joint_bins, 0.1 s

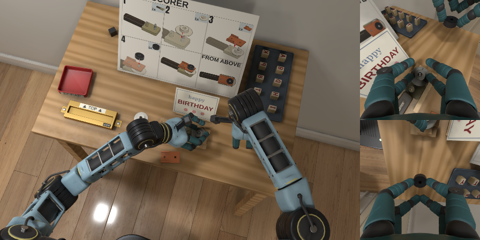R joints 87 24 -81 72 -102 101 -145, 566 -148 919, 3 -14 -99, 98 21 0, 21, tips 18 -18 131, 19 19 131, -19 6 127, -19 -6 127. L joints 28 16 -35 102 -140 63 -101, 554 -17 863, 50 -62 -61, -78 -62 -1, 21, tips 19 18 131, 19 -18 131, -19 -21 132, -19 22 133. Torso joints 631. Base. Camera 177 -91 1964, 33 12 -94, 35 -94 0

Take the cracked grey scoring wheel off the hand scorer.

128 128 128 128 128 128 128 15 128 128 128 128 128 128 128 128 128 128 128 128 130 128 128 129 129 130 129 45 128 128 128 128 128 128 128 128 128 128 127 128 128 128 128 128
